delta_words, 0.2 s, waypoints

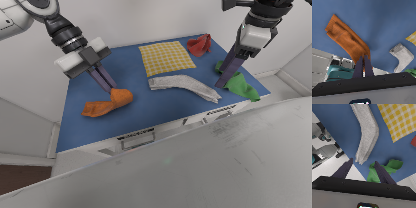R 241 276 294, 0 100 0, 44 0 90, 84. L -137 303 223, 39 88 -26, 55 0 84, 6. Base. Head -19 58. Camera 1138, 0 85 53, 100 0 0

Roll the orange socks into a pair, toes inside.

R right 0 L right 7 down 9 tipnear 4 ccw 1 tipright 7 open 1 B500500500
